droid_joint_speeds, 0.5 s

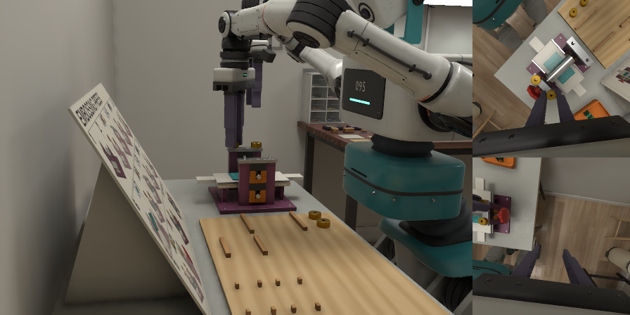R joints 152 70 -118 119 -57 108 -132, 313 -325 993, 0 0 -100, 1 -100 0, 60. L joints 118 -5 -98 74 -60 88 42, 407 -95 926, 0 0 -100, 57 82 0, 23. Torso joints 219. Base. Camera 602 975 1122, -18 -96 -21, -98 18 2

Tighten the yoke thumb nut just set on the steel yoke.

[0.00, 0.00, 0.00, 0.00, 0.00, 0.00, 0.00, 0.53, -0.18, 0.01, 0.23, 0.01, -0.24, 0.17, -2.17, 1.00, -0.001, 0.000, 0.000, 0.000]
